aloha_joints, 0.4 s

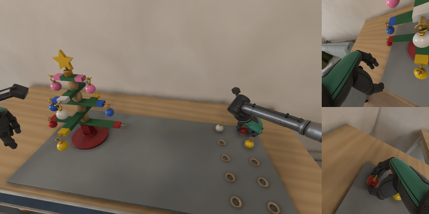R joints 78 52 -86 69 43 -85 135, 595 -484 35, 28 -7 -96, -26 -97 0, 27, tips 15 25 124, 24 68 125, 6 66 125, -10 41 59, -21 41 54. L joints 70 76 -58 116 52 -81 66, 520 363 185, 0 1 -100, -88 -47 0, 48, tips 15 -15 124, 24 -78 125, 6 -78 125, -10 -40 66, -21 -39 60. Torso joints 221. Base. Head -9 28. Camera 158 -14 526, 80 -13 -59, -15 -99 2
[1.222, 1.334, -1.014, 2.017, 0.908, -1.410, 1.151, 0.50, 0.015, -0.015, 0.124, 0.024, -0.078, 0.125, 0.006, -0.078, 0.125, -0.010, -0.040, 0.066, -0.021, -0.039, 0.060, 1.366, 0.909, -1.497, 1.210, 0.751, -1.492, 2.364, 0.28, 0.015, 0.025, 0.124, 0.024, 0.068, 0.125, 0.006, 0.066, 0.125, -0.010, 0.041, 0.059, -0.021, 0.041, 0.054, 0.221, 0.000, 0.000, 0.000, -0.150, 0.481]

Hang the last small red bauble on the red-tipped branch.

[1.222, 1.335, -1.015, 2.017, 0.909, -1.409, 1.151, 0.50, 0.015, -0.015, 0.124, 0.024, -0.078, 0.125, 0.006, -0.078, 0.125, -0.010, -0.040, 0.066, -0.021, -0.039, 0.059, 1.420, 0.959, -1.465, 1.349, 0.750, -1.572, 2.315, 0.12, 0.016, 0.034, 0.123, 0.023, 0.065, 0.124, 0.006, 0.063, 0.124, -0.010, 0.041, 0.058, -0.022, 0.042, 0.051, 0.221, 0.000, 0.000, 0.000, -0.149, 0.481]
